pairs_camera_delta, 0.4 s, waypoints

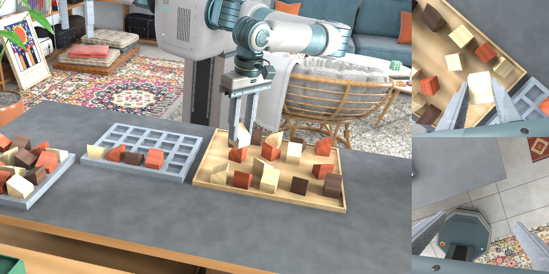R -433 -362 1391, -7 88 47, -77 -35 54, 128. L 89 -10 1074, -6 88 47, -81 23 -54, 39. Base. Camera 620, 7 -88 -47

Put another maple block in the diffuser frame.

R: position x=+0 y=+0 z=+0 rotation rx=+0.0 ry=+0.0 rz=-0.1 | L: position x=-140 y=+8 z=-7 rotation rx=+1.5 ry=-26.8 rz=-14.0 grip=-12 | base forward=+0 left=+0 turn_left=+0.0
